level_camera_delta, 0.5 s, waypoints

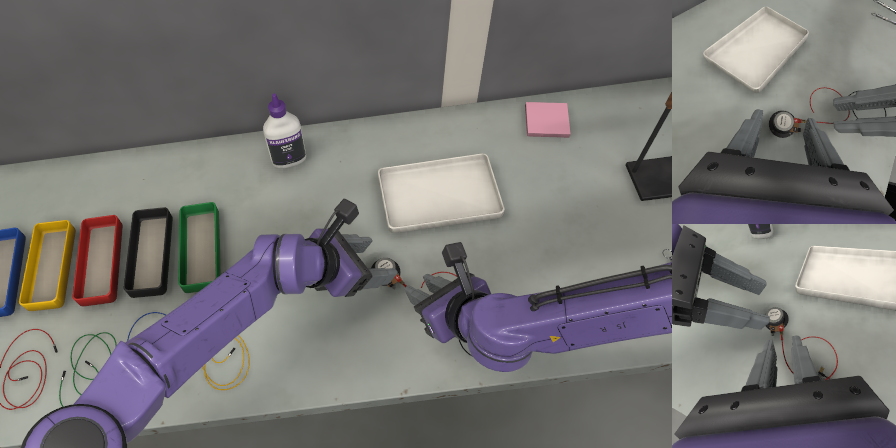R 64 873 410, -39 69 61, 84 0 54, 24. L -8 871 463, 58 72 38, 54 1 -84, 58. Camera 930, -7 85 52, 100 8 0

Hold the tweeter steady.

R499505502499500500497 L501502500499500500500
